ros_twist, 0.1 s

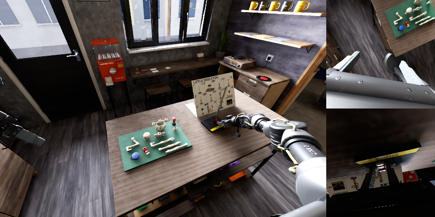R 673 -614 44, 69 14 -71, -19 98 0, 30. L 457 298 442, 23 -13 -96, -50 -86 0, 110. Base. Camera 133 -23 731, 75 -20 -63, -26 -97 0

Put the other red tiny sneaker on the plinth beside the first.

right_twist: {linear: {x: -0.072, y: 0.144, z: 0.067}, angular: {x: 0.00, y: 0.00, z: 0.00}}
right_gripper: {position: 0.030}
left_twist: {linear: {x: 0.000, y: 0.000, z: 0.000}, angular: {x: 0.00, y: 0.00, z: 0.00}}
left_gripper: {position: 0.110}
cmd_vel: {linear: {x: 0.000, y: 0.000}, angular: {z: 0.00}}
